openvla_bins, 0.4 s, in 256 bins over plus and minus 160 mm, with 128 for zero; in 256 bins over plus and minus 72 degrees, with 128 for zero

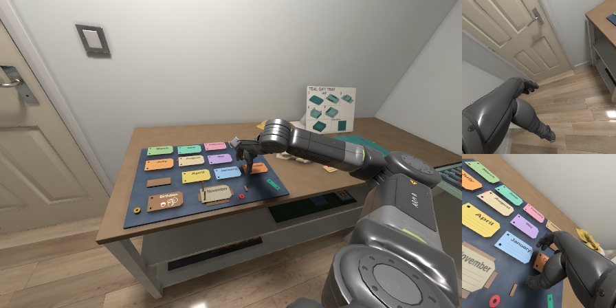R 49 41 591, -12 78 62, -29 -62 73, 69, tips 15 5 124, 24 88 125, 6 89 126, -10 40 66, -21 39 60. L -571 160 -7, -10 78 61, 60 54 -59, 96, tips 15 12 123, 21 -106 124, 4 -106 125, -13 -107 122, -28 -104 102. Base. Head -38 30. Camera 470, 11 -78 -61

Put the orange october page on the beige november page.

161 121 162 128 128 128 184 128 128 128 128 128 128 128 128 128 128 128 128 128 128 128 128 128 128 128 128 128 255 128 128 128 128 128 128 128 128 128 128 128 128 128 128 128 128 128 128 128 128
